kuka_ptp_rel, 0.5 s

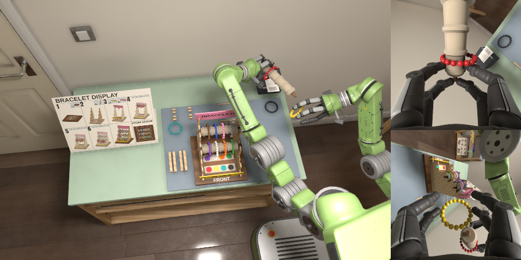R joints -17 10 63 66 108 -131 4, 482 143 351, -5 86 -50, -6 50 86, 60, tips 19 -38 147, 18 38 147, -18 41 147, -18 -40 147. L joints 25 43 57 19 104 -125 -19, 697 246 379, 43 -75 -51, -26 44 -86, 29, tips 19 21 147, 18 -24 146, -18 -10 144, -18 8 144. Torso joints 668. Base. Camera -45 622 1474, 41 -6 -91, -12 -99 1

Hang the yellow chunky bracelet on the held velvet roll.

R: PTP_REL {A1 2.33, A2 4.86, A3 -2.54, A4 -0.86, A5 0.35, A6 2.42, A7 -8.58}
R: GRIP(60.0)
R: SET_middle({middle_x 0.0, middle_y -1.1, middle_z 0.0})
R: SET_ring({ring_x 0.0, ring_y 1.9, ring_z -0.7})
L: PTP_REL {A1 0.03, A2 -0.16, A3 0.21, A4 0.04, A5 0.08, A6 -0.08, A7 0.09}
L: GRIP(14.1)
